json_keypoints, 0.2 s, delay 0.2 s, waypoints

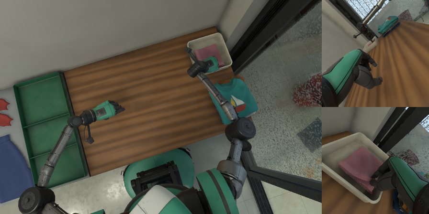R 593 -454 46, 9 -6 -99, 17 -98 8, 0, tips 15 35 125, 17 51 126, 7 45 64, -10 41 58, -22 41 53. L 498 61 94, 9 -40 -91, -5 91 -41, 21, tips 15 -21 125, 15 -72 125, 6 -43 75, -10 -40 66, -22 -39 60. Base. Camera 284 -84 1164, 16 -6 -99, -32 -95 0
{"right": {"points": [582.6, -446.5, 164.9, 591.7, -444.3, 44.9, 595.0, -464.0, 46.4], "thumb": [14.9, 34.9, 125.2], "index": [16.6, 51.3, 125.5], "middle": [6.5, 44.9, 64.3], "ring": [-10.0, 41.2, 58.1], "little": [-21.6, 41.1, 52.7]}, "left": {"points": [487.8, 109.4, 203.3, 497.1, 80.3, 85.4, 499.0, 42.4, 102.2], "thumb": [15.1, -21.3, 124.5], "index": [15.1, -72.4, 125.3], "middle": [6.0, -43.1, 74.6], "ring": [-9.5, -39.8, 65.8], "little": [-21.5, -39.0, 59.5]}, "base": [0.0, 0.0, 0.000]}

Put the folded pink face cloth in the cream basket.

{"right": {"points": [584.3, -444.0, 165.0, 593.0, -440.6, 45.0, 596.3, -460.2, 46.3], "thumb": [15.5, 45.6, 122.2], "index": [18.0, 42.3, 123.1], "middle": [6.5, 44.0, 65.5], "ring": [-10.3, 42.3, 57.0], "little": [-20.9, 39.8, 53.8]}, "left": {"points": [486.8, 108.9, 203.6, 496.1, 79.9, 85.7, 498.0, 41.7, 102.6], "thumb": [15.2, -20.7, 124.8], "index": [15.0, -71.9, 125.3], "middle": [6.0, -43.1, 74.7], "little": [-20.6, -39.1, 59.4]}, "base": [0.5, -0.1, 0.000]}
